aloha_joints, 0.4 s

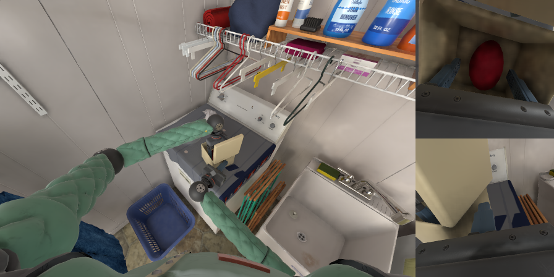R joints -1 11 -46 113 103 88 76, 589 -80 98, 78 -62 -9, -62 -78 0, 0. L joints 50 23 -71 96 -114 93 -83, 679 -47 62, -18 -11 -98, -51 86 0, 90. Torso joints 937. Head 1 47. Camera 142 2 780, 67 1 -74, 2 -100 0
[0.881, 0.393, -1.241, 1.671, -1.997, 1.620, -1.446, 0.82, -0.013, 0.190, -0.806, 1.965, 1.794, 1.539, 1.323, 0.00, 0.937, 0.021, 0.825]

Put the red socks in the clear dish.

[0.865, 0.390, -1.257, 1.653, -2.016, 1.592, -1.456, 0.82, -0.013, 0.190, -0.806, 1.964, 1.794, 1.538, 1.323, 0.00, 0.937, 0.021, 0.825]
